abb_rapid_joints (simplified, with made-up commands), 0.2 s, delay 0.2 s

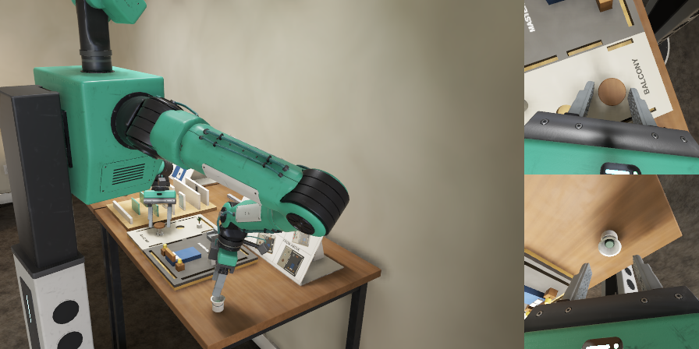R joints 54 76 -109 139 -125 60 106, 209 -282 82, -20 16 -97, -60 -80 0, 64. L joints 53 58 -99 122 77 -55 113, 305 177 57, -29 -37 -88, -80 61 0, 52. Torso joints 766. Base. Camera -410 -1091 757, 65 68 -33, 73 -68 3
T_ROB_R: MoveAbsJ [53.7,75.8,-108.6,139.0,-124.7,60.0,106.5], v10, fine, tool0;
T_ROB_R: g_MoveTo 63.6;
T_ROB_L: MoveAbsJ [53.3,57.8,-98.8,122.2,77.4,-54.9,113.2], v10, fine, tool0;
T_ROB_L: g_MoveTo 52.3;
Set_torso [765.8];
Set_base [0.0,0.0,0.0];

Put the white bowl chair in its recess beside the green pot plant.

T_ROB_R: MoveAbsJ [53.2,75.4,-108.7,138.2,-125.0,59.5,106.3], v30, fine, tool0;
T_ROB_L: MoveAbsJ [53.8,58.2,-98.5,123.1,77.7,-55.7,113.7], v40, fine, tool0;
Set_base [0.0,0.1,0.0];
